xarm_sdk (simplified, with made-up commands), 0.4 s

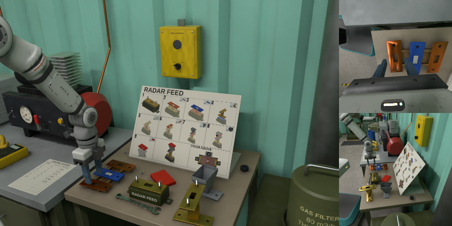R 461 126 50, 0 0 -100, 93 36 1, 49. Camera 68 -677 612, 64 67 -38, 71 -71 -5
arm.set_servo_cartesian([461.1, 125.9, 49.7, 179.7, -0.2, 111.0])
arm.set_gripper_position(380)

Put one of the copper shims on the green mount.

arm.set_servo_cartesian([461.7, 125.1, 41.7, 179.6, -0.2, 110.5])
